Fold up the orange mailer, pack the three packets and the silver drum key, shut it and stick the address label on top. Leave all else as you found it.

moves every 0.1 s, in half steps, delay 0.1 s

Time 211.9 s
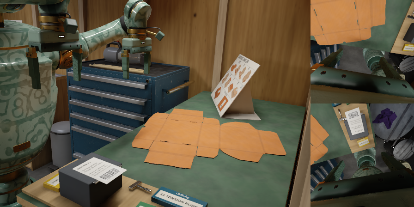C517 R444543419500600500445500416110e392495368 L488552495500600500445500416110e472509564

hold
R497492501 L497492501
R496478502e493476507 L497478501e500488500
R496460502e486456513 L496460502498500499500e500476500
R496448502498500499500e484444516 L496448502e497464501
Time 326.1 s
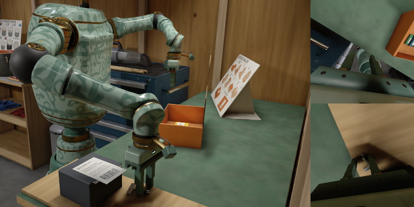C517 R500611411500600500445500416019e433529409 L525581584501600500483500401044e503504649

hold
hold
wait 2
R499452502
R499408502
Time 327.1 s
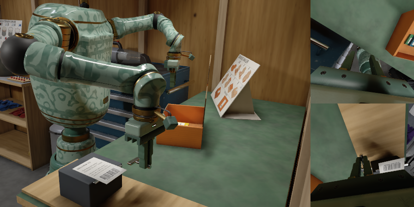C517 R501588412500600500446500416008e429521408 L525581584501600500483500401044e503504648

R534476594500488500500
R539494602500488500500
R537502604500488500500
R536502606502488501500
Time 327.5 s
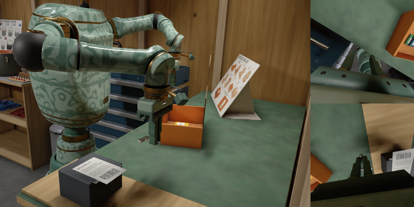C517 R508584432500600499453500412008e440522410 L525581584501600500483500401044e503504648

R536502606502488501500
R538502607500488500500
R536502606501488498500
R538502607501488498500
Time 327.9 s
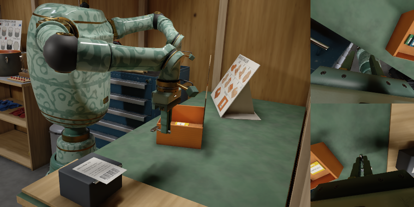C517 R516585454500600499461499408008e456523417 L525581584501600500483500401044e503504648

R536502606501488498500
R536502606500488500500
R536502606500488500500
R537502604501488498500
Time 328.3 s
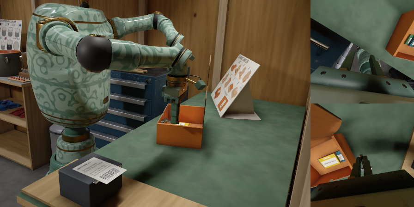C517 R523586476499600499469499405008e472523429 L525581584501600500483500401044e503504648

R538502607501488498500
R538502607501488498500
R537502604501488498500
R535502597501488498500
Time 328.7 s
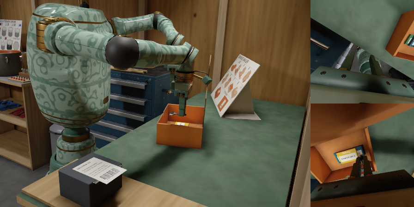C517 R531587499499600500477499403008e486524446 L525581584501600500483500401044e503504648

R522500564
hold
hold
hold
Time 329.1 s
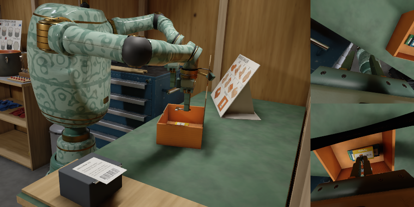C517 R535587510500600500482500402008e489525453 L525581584501600500483500401044e503504648

hold
hold
R500546500
R500588500
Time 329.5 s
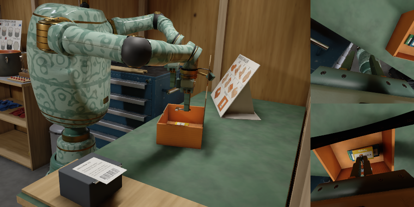C517 R535587510500600500482500402008e489527454 L525581584501600500483500401044e503504649

R498584499
R498554499500498500513
R498524499
R497508501
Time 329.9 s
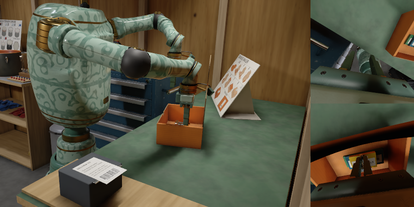C517 R535603510499600500482500402021e488535455 L525581584501600500483500401044e503504649

hold
hold
hold
R500466500 L525466488
R500432500501500498503 L552432478500500500497
